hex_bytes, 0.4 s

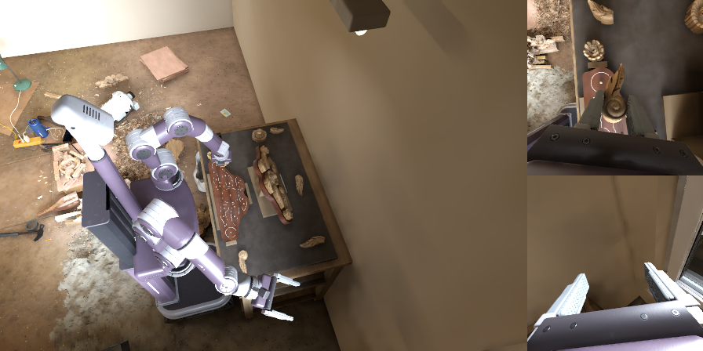R 102 1106 243, 89 41 -18, -24 11 -96, 94. L -187 1379 972, -6 93 36, 100 7 1, 39. Base. Camera 2302, 1 84 54, 100 -1 0

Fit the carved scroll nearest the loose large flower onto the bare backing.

8097F680A80080080000056C7A57B59ECB7151AFF8800800800
